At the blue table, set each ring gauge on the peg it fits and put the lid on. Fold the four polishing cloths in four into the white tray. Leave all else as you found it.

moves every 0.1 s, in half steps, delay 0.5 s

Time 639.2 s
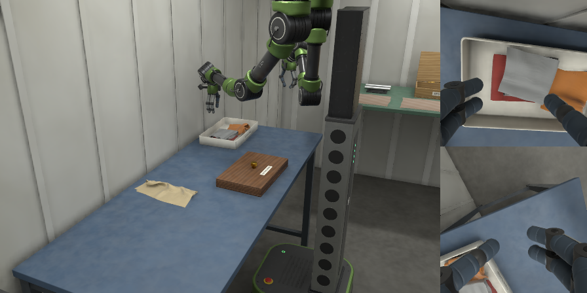C522 R594644823501600499574498433030t500476646i512523647m488523647e608638742 L487663780502600506536494593067t500543645i512458647m488458647e528615688

L476504371498472500500t500501500
L475504361498470500500t500502500i500498500m500498500
L475504361496470500500
L475504363496470500500t500502500i500498500m500498500
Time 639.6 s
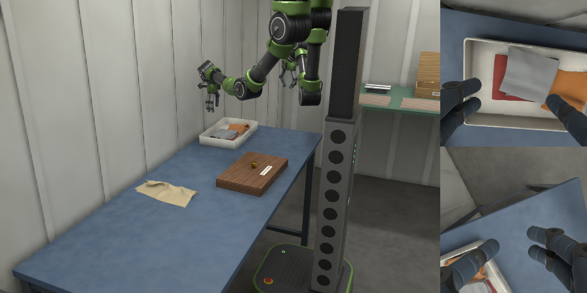C522 R594644823501600499574499433030t500476646i512523647m488523647e608638742 L487662780502600505536495593070t500544645i512457647m488457647e527614689

L473504365496470500500i500499500
L473504365496470500500t500502500i500498500m500498500
L473504363496470500500
L473504363496470500500i500498500m500498500
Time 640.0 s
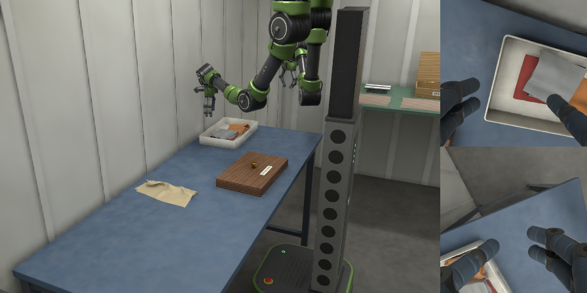C522 R594644823501600499574499433030t500476646i512523647m488523647e608638742 L483663760501600504521496598073t500545645i512455647m488456647e531624676

L475504363496470500500t500501500
L475504363496470500500t500501500m500498500
L473506365496470500500i500499500
L473506367496468500500t500502500i500498500m500498500
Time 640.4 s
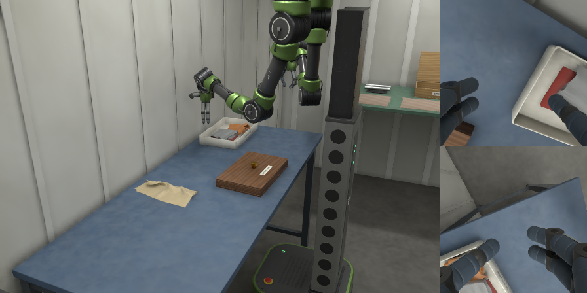C522 R594644823501600499574498433030t500476646i512523647m488523647e608638742 L478664736501600503503497600076t500547645i512454647m488454647e537631662

L471510369498466500500
L472512371498466500500t500502500i500498500
L470516373498464500500m500499500
L470516375498464500500t500502500i500498500m500498500
